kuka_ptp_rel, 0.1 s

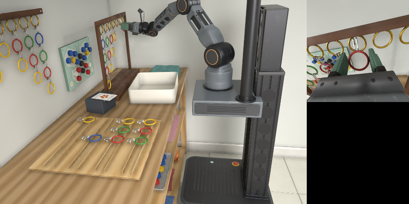R joints 39 35 87 128 57 -136, 644 -314 373, 99 5 15, 5 -100 -2, 54. Torso joints 469. Base. Camera 93 1307 580, 22 -89 -40, -98 -21 -7

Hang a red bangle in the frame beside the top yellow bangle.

PTP_REL {A1 -0.46, A2 1.38, A3 -1.13, A4 0.53, A5 -0.14, A6 -0.52}
GRIP(50.0)
